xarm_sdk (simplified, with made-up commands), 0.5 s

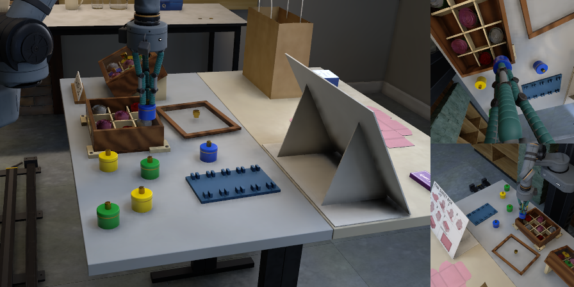R 466 105 940, 0 -1 -100, 88 47 -1, 11. Base. Camera 231 -1197 1435, 28 86 -42, 96 -29 5
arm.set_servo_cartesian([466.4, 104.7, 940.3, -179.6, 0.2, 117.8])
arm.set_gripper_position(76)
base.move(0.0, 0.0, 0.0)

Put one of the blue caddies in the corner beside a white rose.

arm.set_servo_cartesian([473.5, 117.2, 934.9, -180.3, 0.1, 117.9])
arm.set_gripper_position(0)
base.move(0.1, 0.0, 0.0)
